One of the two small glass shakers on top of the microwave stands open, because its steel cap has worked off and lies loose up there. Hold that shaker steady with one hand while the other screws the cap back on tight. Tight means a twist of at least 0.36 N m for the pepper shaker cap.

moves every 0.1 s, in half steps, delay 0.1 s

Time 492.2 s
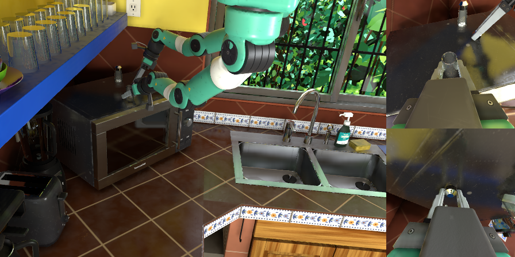C527 R446646633456590497507500400030e518583595 L446644597447554566578500563034e509599504

R499478493500496500500
R500454482500490500500
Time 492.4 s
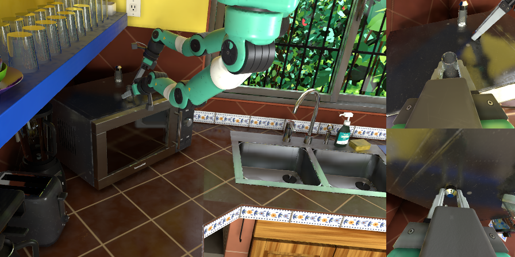C527 R446646633456590497507500400030e518583595 L446644597447554566578500563034e509599504

R500430462500478500500
R502420442498468499500
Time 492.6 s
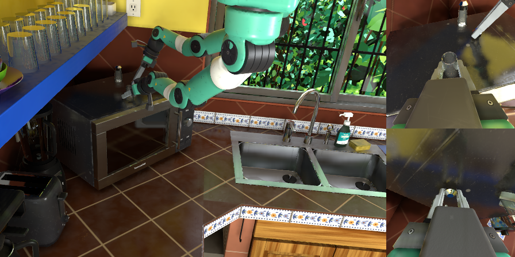C527 R446642632456589496509501400030e518584595 L446644597447554566578500563034e509599504

R501420426498458499500
R502430420498454499500
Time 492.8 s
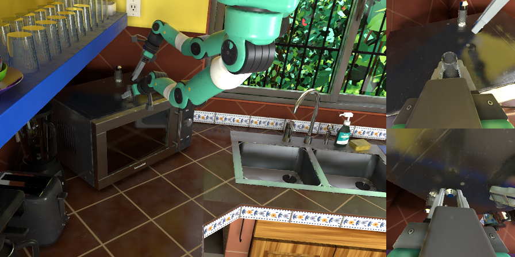C527 R446635628456589493518501402030e518586593 L446644597447554566578500563034e509599504

R503452418498452499500
R503474418498452499500
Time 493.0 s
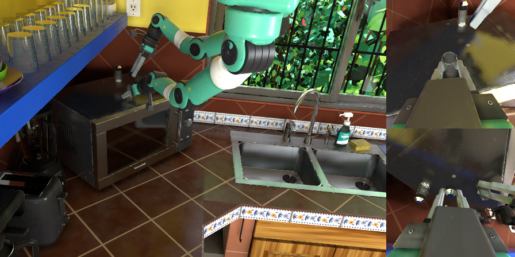C527 R446628621457590487532501405030e517586592 L446644597447554566578500563034e509599504

R503492418498452499500
R503500418498452499500
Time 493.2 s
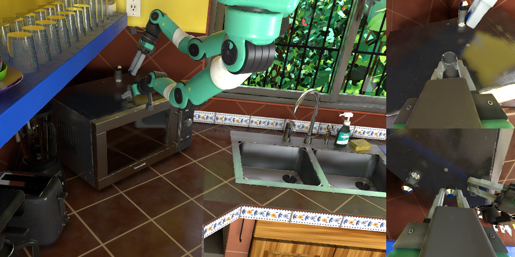C527 R447625613460590480545501411030e516586591 L446644597447554566578500563034e509599504

R504502420498454499500
R505504428498458499500
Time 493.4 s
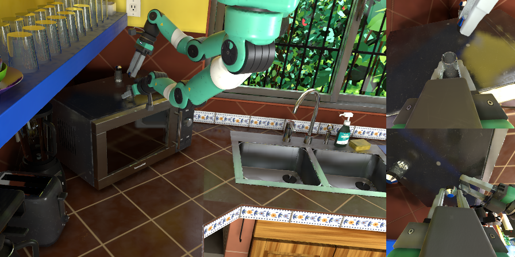C527 R447625606464590475558501419030e515587589 L446644597447554566578500563034e509599504

R504508441498466499500
R503512456500474500500
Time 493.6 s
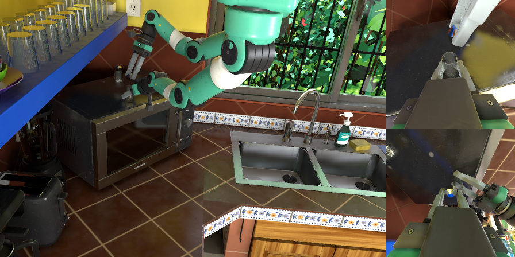C527 R447625599468590470569500427030e514587587 L446644597447554566578500563034e509599504

R502516474500484500500
R500516487
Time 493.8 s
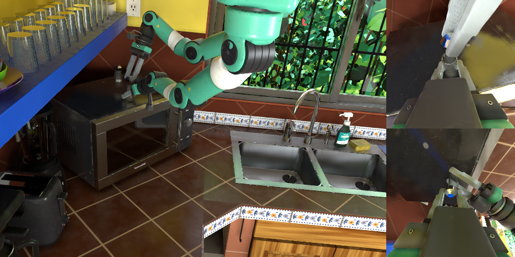C527 R447626594471590467575500434030e513588585 L446644597447554566578500563034e509599504

hold
R500506500
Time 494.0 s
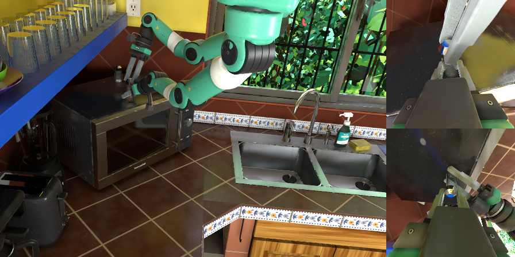C527 R448628593472590466577500436030e513588584 L446644597447554566578500563034e509599504

hold
hold
